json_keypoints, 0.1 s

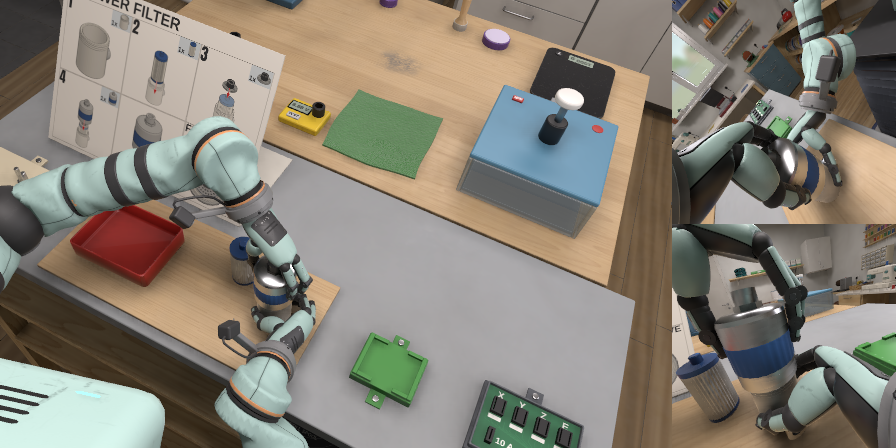R 496 62 29, 50 69 -53, 81 -58 0, 44, tips 13 6 105, 18 62 105, 4 64 105. L 491 65 105, 0 0 -100, 12 99 0, 52, tips 13 -8 105, 18 -72 106, 3 -72 105. Base. Camera 126 -155 778, 58 22 -78, 47 -88 10
{"right": {"points": [436.5, -20.9, 92.4, 470.2, 80.5, 29.1, 522.2, 43.0, 29.1], "thumb": [13.2, 6.5, 104.6], "index": [18.2, 62.3, 105.2], "middle": [4.4, 64.0, 105.1]}, "left": {"points": [491.4, 65.1, 225.0, 495.1, 101.2, 105.1, 486.5, 29.5, 105.0], "thumb": [12.8, -7.5, 104.6], "index": [17.7, -72.1, 105.7], "middle": [2.7, -72.4, 105.5]}, "base": [0.0, 0.0, 0.000]}

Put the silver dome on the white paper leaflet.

{"right": {"points": [437.2, -20.7, 89.8, 476.8, 76.2, 26.1, 516.7, 47.3, 26.1], "thumb": [14.2, 31.5, 100.6], "index": [17.0, 46.5, 101.2], "middle": [3.8, 55.5, 103.1]}, "left": {"points": [491.6, 65.1, 227.3, 494.7, 93.7, 107.3, 487.7, 36.9, 107.3], "thumb": [15.5, -41.2, 96.5], "index": [16.9, -50.4, 102.6], "middle": [3.4, -59.8, 103.3]}, "base": [0.1, -0.1, 0.000]}
